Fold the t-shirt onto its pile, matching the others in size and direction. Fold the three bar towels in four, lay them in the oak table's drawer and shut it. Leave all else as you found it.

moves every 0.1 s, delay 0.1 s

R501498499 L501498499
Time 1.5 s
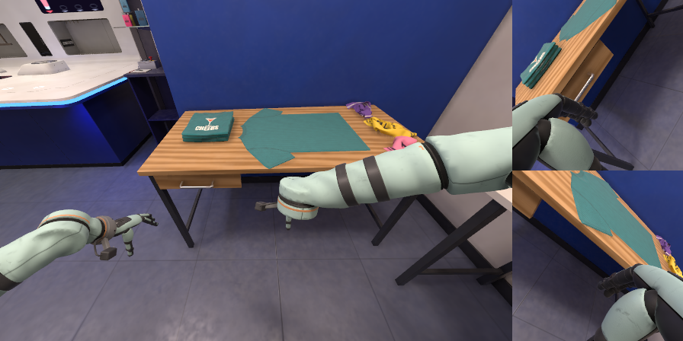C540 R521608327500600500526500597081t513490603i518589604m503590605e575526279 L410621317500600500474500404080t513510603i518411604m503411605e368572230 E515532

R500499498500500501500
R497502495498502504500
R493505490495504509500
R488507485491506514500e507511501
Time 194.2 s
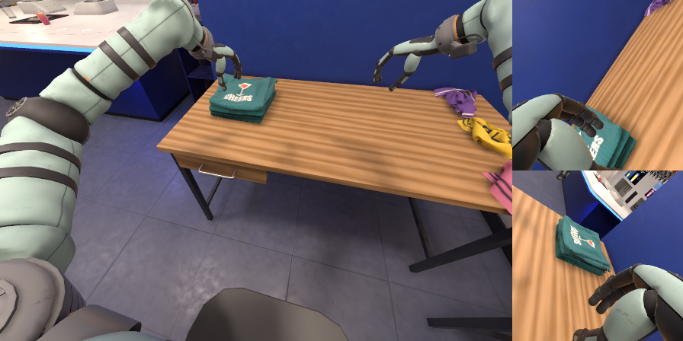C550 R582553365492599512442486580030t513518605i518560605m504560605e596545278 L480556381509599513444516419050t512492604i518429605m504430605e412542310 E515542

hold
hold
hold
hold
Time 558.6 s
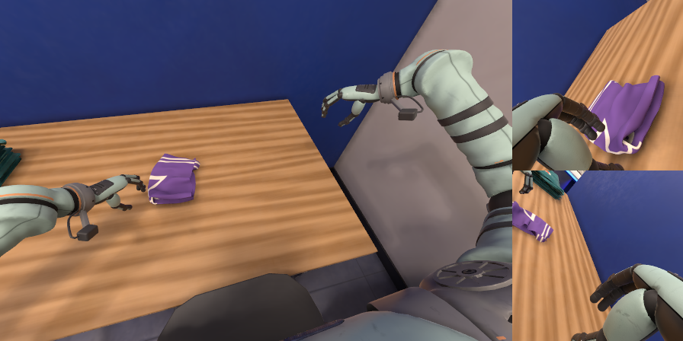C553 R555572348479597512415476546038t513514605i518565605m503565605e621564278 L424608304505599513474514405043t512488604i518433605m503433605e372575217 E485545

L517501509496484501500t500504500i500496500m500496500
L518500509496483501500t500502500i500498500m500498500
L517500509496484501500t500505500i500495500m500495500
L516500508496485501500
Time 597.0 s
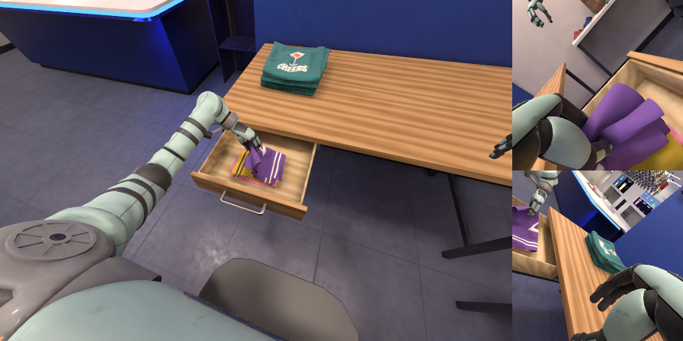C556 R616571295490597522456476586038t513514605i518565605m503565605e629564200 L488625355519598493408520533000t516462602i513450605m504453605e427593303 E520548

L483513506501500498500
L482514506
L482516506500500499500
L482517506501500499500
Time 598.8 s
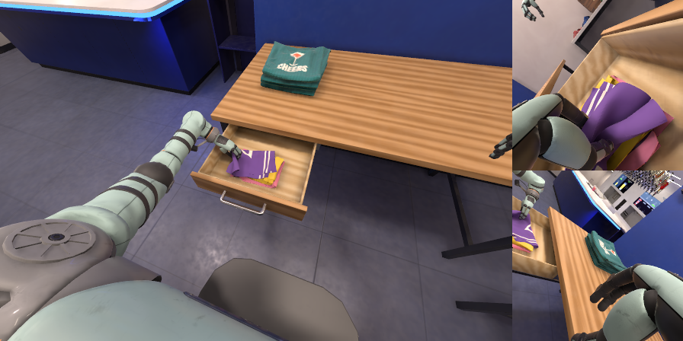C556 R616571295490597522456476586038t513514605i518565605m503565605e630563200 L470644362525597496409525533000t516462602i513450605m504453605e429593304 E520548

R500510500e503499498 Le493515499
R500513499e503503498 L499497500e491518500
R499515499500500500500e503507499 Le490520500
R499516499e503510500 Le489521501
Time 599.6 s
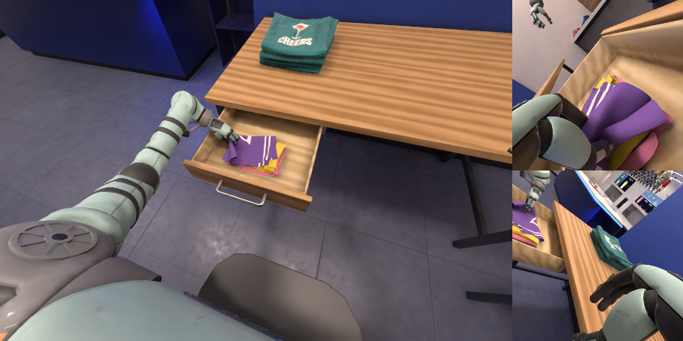C560 R613568288490597521456476586038t513514605i518565605m503565605e629552190 L466627354524597497409524533000t516462602i513450605m504453605e416593296 E520548

R499508498e501508500 L499499499e496511503
R499504498 Le498507502
hold
R499498498
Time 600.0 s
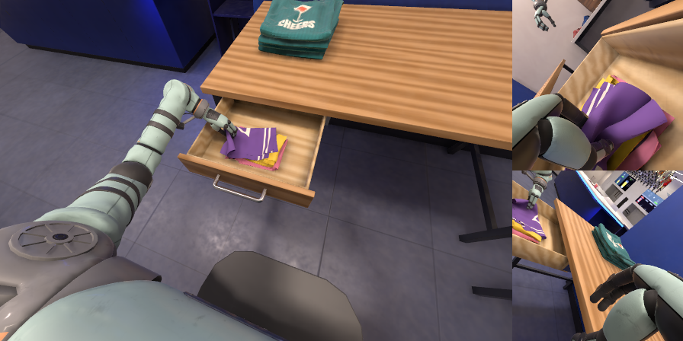C561 R611566285490597521455476586038t513514605i518565605m503565605e629549187 L465621351525597497409524533000t516462602i513450605m504453605e413590294 E520548

hold
hold
hold
hold
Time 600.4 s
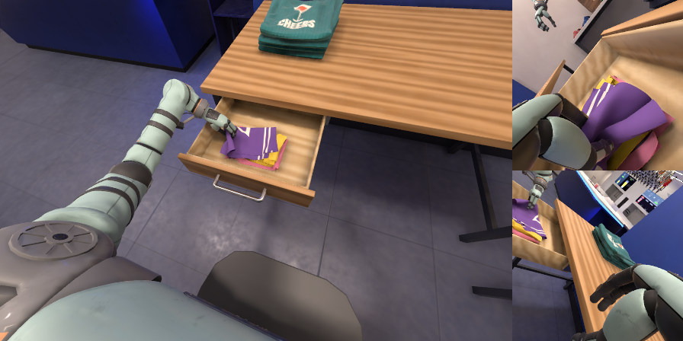C561 R611566285489597521455476586038t513514605i518565605m503565605e629549187 L465622351525597497409525533000t516462602i513450605m504453605e413590294 E520548

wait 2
L500499500500501501500
L501499502500503501500
L502499503500504502500
L502499503500505502500
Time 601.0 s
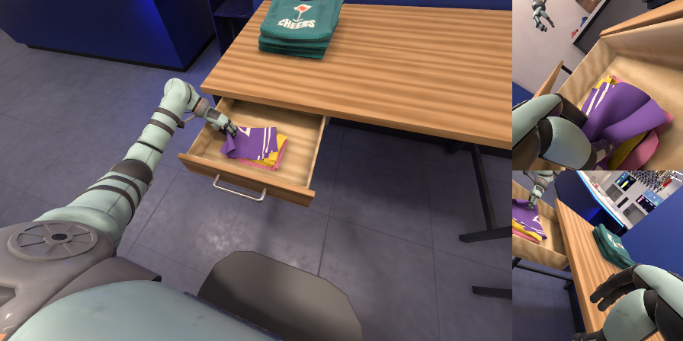C561 R611566285489597521455476586038t513514605i518565605m503565605e629549187 L466622352524597496409524535000t516462602i513450605m504453605e415589296 E520548

L501500504501505502500
L501500504501505502500
L502501503501505502500
L501503502501504502500
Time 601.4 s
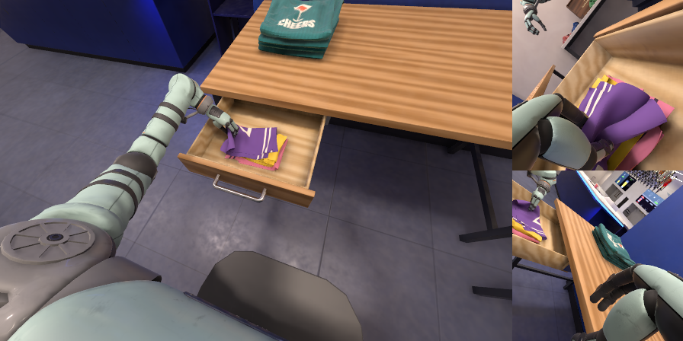C561 R611566285489597521455476586038t513514605i518565605m503565605e629549187 L466622354520598495412520543000t516462602i513450605m504453605e419586300 E520548

L500502501
hold
hold
hold
hold
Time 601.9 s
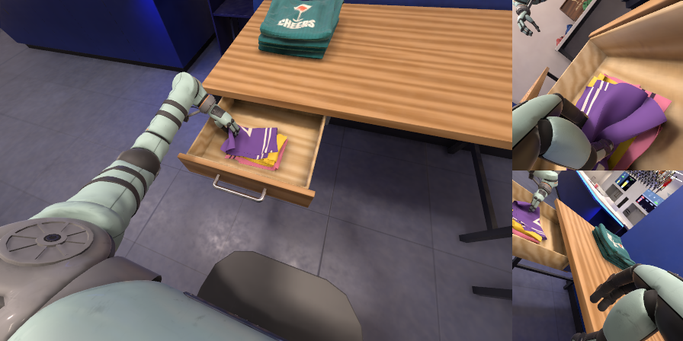C561 R611566285489597521455476586038t513514605i518565605m503565605e629549187 L467624354519598495413519545000t516462602i513450605m504453605e420586300 E520548

L500499499
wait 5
L501498498
L502498498t499487494i503516494m500506497
L503497498t497500499i503506497m500499499
L503497498t496509502i503501499m499496500
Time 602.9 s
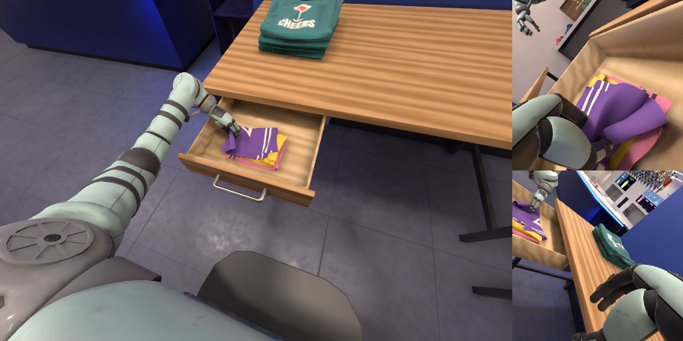C561 R611566285489597521455476586038t513514605i518565605m503565605e629549187 L468623354519598495413519545000t517462602i515450605m504453605e420586300 E520548

L502497497t496517503i502493500m500490501
L502497497t496513503i502496501m500494501
L502497498t498513501i502491501m500492501
L503497498t500503500i501498500m500499500
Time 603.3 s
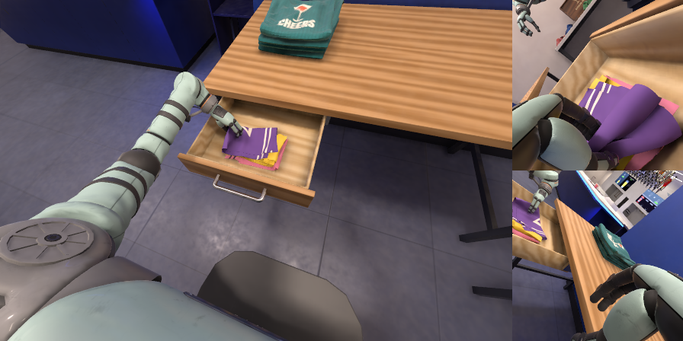C561 R611566285489597521455476586038t513514605i518565605m503565605e629549187 L469623353519598495413519545019t512477605i518445605m504445605e420587300 E520548

L503497497t500506500i500494500m500494500
L502498497t500506500i500493500m500493500
Lt500506500
Li500496500
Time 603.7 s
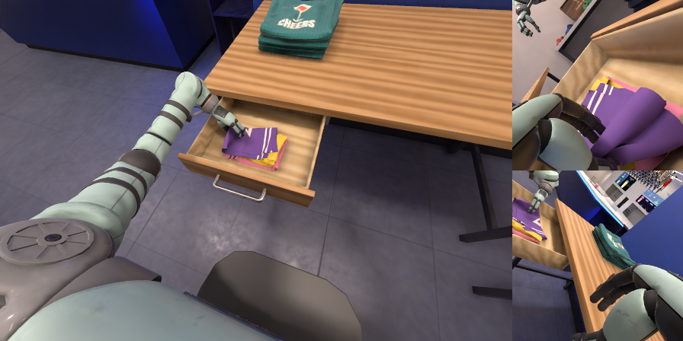C561 R611566285489597521455476586038t513514605i518565605m503565605e629549187 L470622353519598495413519545033t512484605i518438605m504438605e420587300 E520548

hold
hold
hold
L496498500501500502500
L492498502501499504500
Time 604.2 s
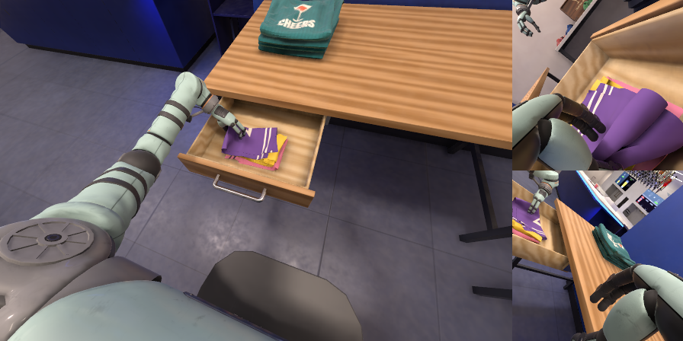C561 R611566285489597521455476586038t513514605i518565605m503565605e629549187 L469622353517598495412518545036t512485604i518437605m504436606e419587300 E520548

L489498502502498504500
L487498502503497505500t500499500
L485498503503497506500
L484497503503498506500i500501500m500501500
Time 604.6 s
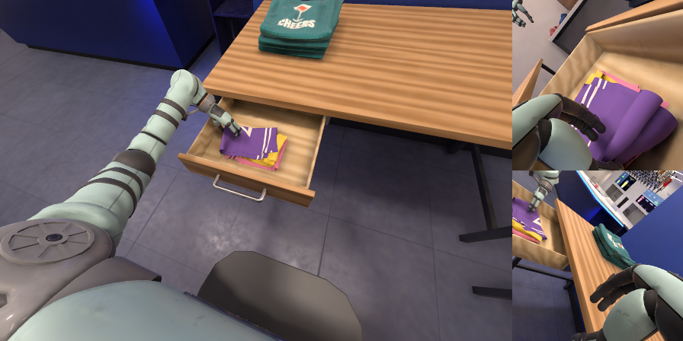C561 R611566285489597521455476586038t513514605i518565605m503565605e629549187 L464622355510600499410509542035t512485604i518436605m504436606e416586299 E520548

L484494503503497506500
L485490503502496505500
L488484502501496504500
L491478500501496502500
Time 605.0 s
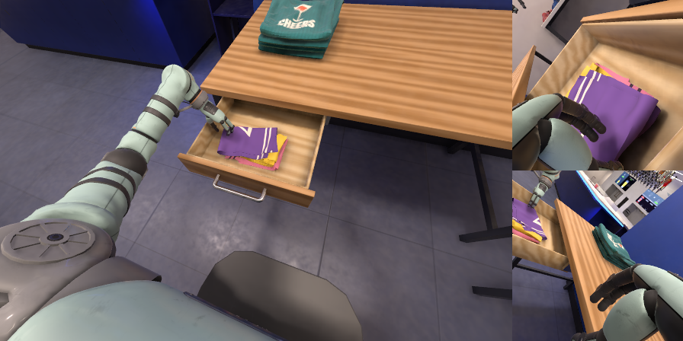C561 R611566285489597521455476586038t513514605i518565605m503565605e629549187 L457618356502600503407501537034t512484604i518437605m504437605e412583299 E520548

L495475498501496501500
L499474497500496500500
L501475496500497500500
L501475496500497499500
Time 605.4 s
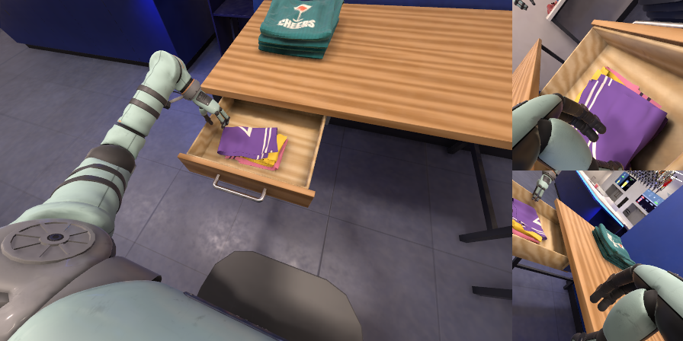C561 R611566285489597521455476586038t513514605i518565605m503565605e629549187 L457608355500600504405499532034t512484604i518437605m504437605e407578299 E520548

L500475496499495498500
L500476495499495498500i500499500
L499478494499495497500e495496498
L498479494499495497500t500501500m500499500
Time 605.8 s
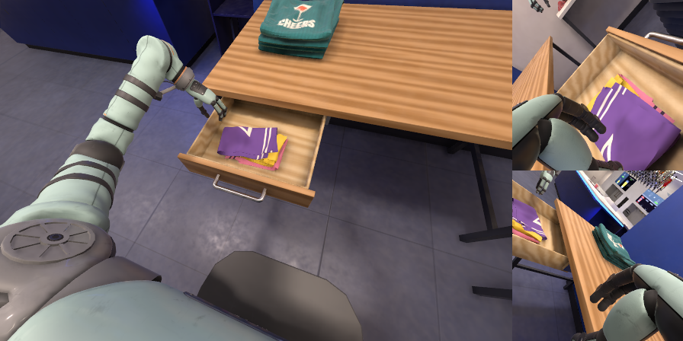C561 R611566285489597521455476586038t513514605i518565605m503565605e629549187 L457598354503600503403502524034t512484604i518437605m504437605e403575298 E520548

L497481494499495497500
L498483493499496498500
L498485494500496498500
L498487495500497498500
